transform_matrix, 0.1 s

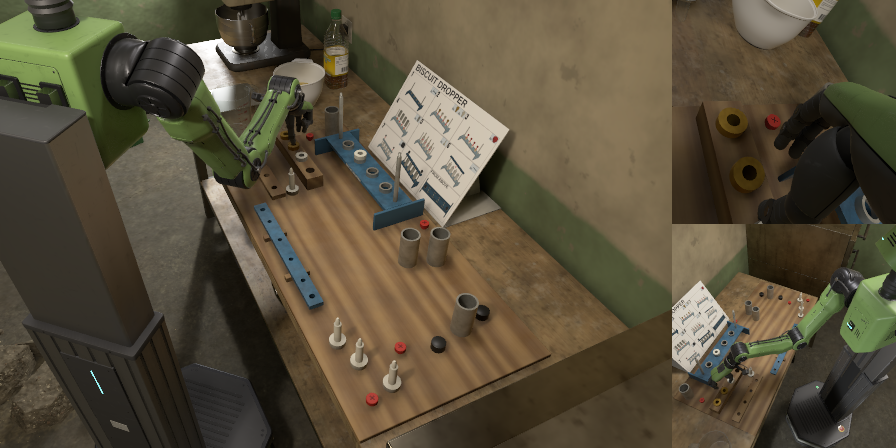R 630 -163 107, 0 0 -100, 100 -2 0, 49, tips 15 14 124, 24 79 126, 6 79 125, -10 40 66. Base. Camera -633 -687 969, 71 23 -66, 31 -95 0
matrix: 0.016 1.000 -0.004 0.630 1.000 -0.016 -0.005 -0.163 -0.005 -0.004 -1.000 0.107; gripper: 0.049; thumb: 0.015 0.014 0.124; index: 0.024 0.079 0.126; middle: 0.006 0.079 0.125; ring: -0.010 0.040 0.066
base: 0.000 0.000 0.000

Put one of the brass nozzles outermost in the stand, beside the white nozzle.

matrix: -0.019 1.000 -0.001 0.635 1.000 0.019 0.004 -0.147 0.004 -0.001 -1.000 0.084; ring: -0.010 0.041 0.066
